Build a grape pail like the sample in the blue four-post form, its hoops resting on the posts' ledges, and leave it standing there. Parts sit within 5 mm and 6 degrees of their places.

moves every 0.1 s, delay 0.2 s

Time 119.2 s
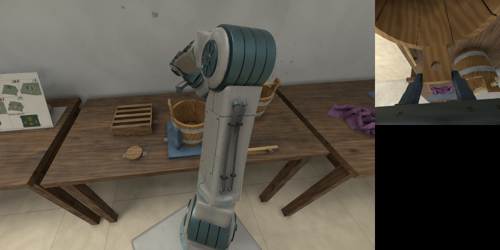C546 R531610397564577507489500599050e518529316

hold
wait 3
R500489500e503499497
R500478500
R501472499
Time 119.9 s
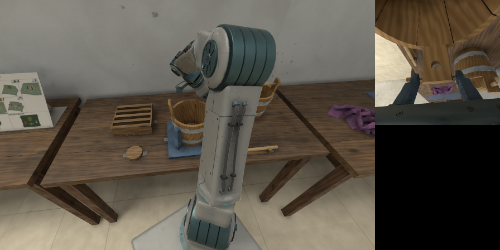C546 R531610397564577507489500599062e518529316

R503474498500500502494
R514484492500499506500
R526494485501499511492
R536503479502498515500
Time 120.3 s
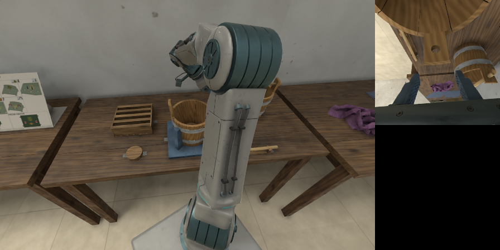C546 R532599397563578507489500599057e518527312

R540507476503498518492
R543509475503498519500
R544510475503497519495
R544514477504497518500
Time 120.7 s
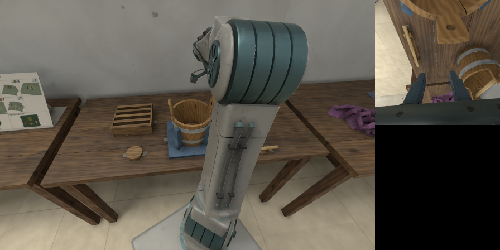C546 R545599389546588510487495599041e518523298

R544517477505497517496
R544521479506497515500
R543523481507497513500
R542526482508497512500
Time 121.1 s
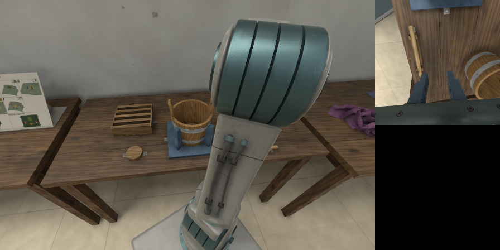C545 R563604379521596518485485598032e518522290

R542528484509497511500
R542531485510498510500e534506505
R541533486511498508500
R540533486511498507500
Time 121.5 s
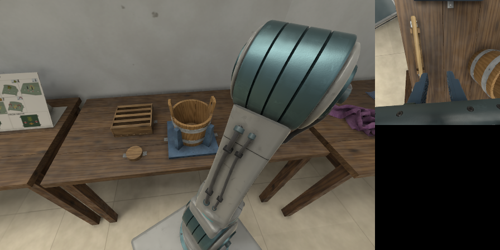C545 R581614371503596529485471595032e526523292

R539533488511498507500
R540533488511498507500
R540534488511498507500
R536536490511498507500e555528490
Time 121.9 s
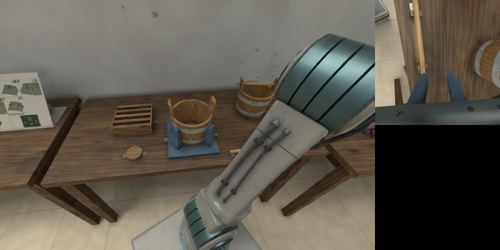C546 R598628365491589544487455589032e544528293

R531538495510499506500e553531490
R519541504506499504500e543530496
R506541512503499502500e532526504
R498535514
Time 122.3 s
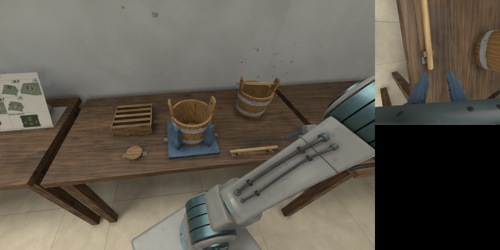C545 R613643360481580557490441580032e567539290

R497525511
R498513506
hold
R500501500
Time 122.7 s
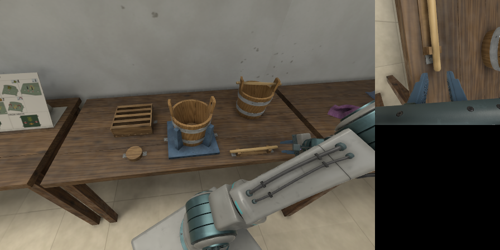C546 R614657365479578559491439578032e577549292

hold
R499502501
R497509506
R495516512501501500500
R495519514
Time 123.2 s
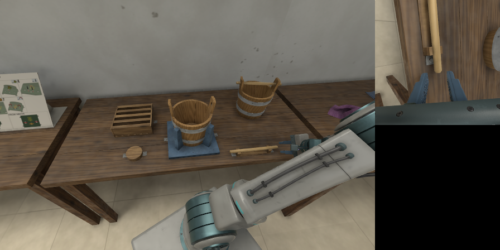C546 R614658366479578559491439579032e578549292

R495516512
R497510508
hold
R500501500
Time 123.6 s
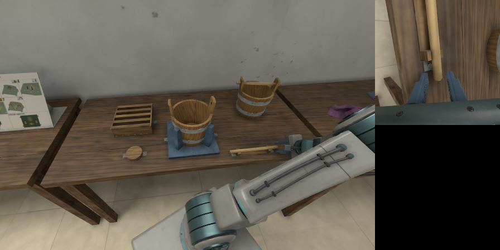C546 R612664371480578559491438578032e581553295

R499501499500500500488
hold
R500501500
hold
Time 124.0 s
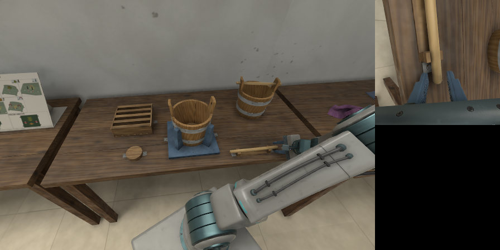C546 R612665372480578559491438578024e582554295

R500501500500500500490
hold
R500501500
R500501500500500500492
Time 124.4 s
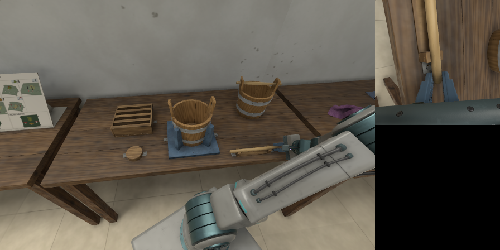C546 R612665372480578559491438578015e582554295

R500501500500500500492
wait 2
R500490500
R500479501
R498467505
